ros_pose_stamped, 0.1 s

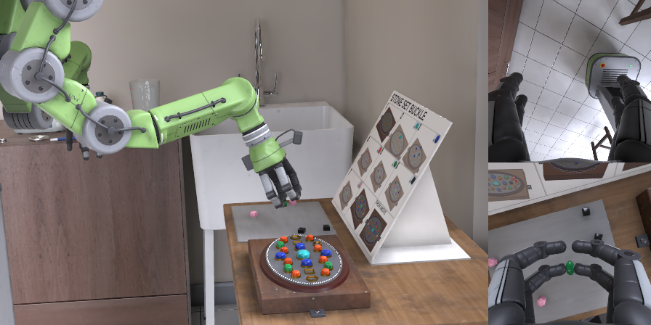R 517 -260 55, 33 -27 -90, -63 -78 0, 6, tips 18 -11 131, 18 11 131, -18 13 132, -18 -13 132. L 277 427 86, 0 0 -100, 0 -100 0, 126, tips 18 74 147, 18 -74 147, -18 -74 147, -18 74 147. Base. Camera -367 -1688 541, 46 86 -23, 87 -48 -4
right_pose: {position: {x: 0.5168, y: -0.2596, z: 0.0550}, orientation: {x: 0.920, y: -0.326, z: 0.207, w: 0.072}}
right_gripper: {position: 0.0061}
right_thumb: {thumb_x: 0.0184, thumb_y: -0.0113, thumb_z: 0.1305}
right_index: {index_x: 0.0184, index_y: 0.0107, index_z: 0.1305}
right_middle: {middle_x: -0.0184, middle_y: 0.0131, middle_z: 0.1317}
right_ring: {ring_x: -0.0184, ring_y: -0.0128, ring_z: 0.1321}
left_pose: {position: {x: 0.2773, y: 0.4268, z: 0.0864}, orientation: {x: -1.000, y: 0.000, z: 0.001, w: 0.000}}
left_gripper: {position: 0.1261}
left_thumb: {thumb_x: 0.0184, thumb_y: 0.0740, thumb_z: 0.1466}
left_index: {index_x: 0.0184, index_y: -0.0741, index_z: 0.1465}
left_middle: {middle_x: -0.0184, middle_y: -0.0741, middle_z: 0.1465}
left_ring: {ring_x: -0.0184, ring_y: 0.0741, ring_z: 0.1465}
base: {forward: 0.0000, left: 0.0000, turn_left: 0.000}

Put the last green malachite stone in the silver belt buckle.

right_pose: {position: {x: 0.5065, y: -0.2904, z: 0.0674}, orientation: {x: 0.888, y: -0.405, z: 0.196, w: 0.093}}
right_gripper: {position: 0.0062}
right_index: {index_x: 0.0184, index_y: 0.0110, index_z: 0.1307}
right_middle: {middle_x: -0.0184, middle_y: 0.0101, middle_z: 0.1306}
right_ring: {ring_x: -0.0184, ring_y: -0.0098, ring_z: 0.1301}
left_pose: {position: {x: 0.2774, y: 0.4267, z: 0.0865}, orientation: {x: -1.000, y: 0.000, z: 0.001, w: 0.000}}
